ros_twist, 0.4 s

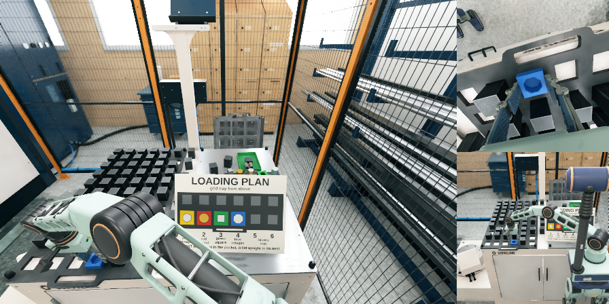R 383 594 26, 14 -1 -99, 3 100 0, 54. Base. Camera 9 130 708, 84 -4 -54, -5 -100 0

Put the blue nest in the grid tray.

twist: {linear: {x: 0.000, y: 0.000, z: 0.000}, angular: {x: 0.00, y: 0.00, z: 0.00}}
gripper: {position: 0.065}
cmd_vel: {linear: {x: 0.000, y: 0.000}, angular: {z: 0.000}}
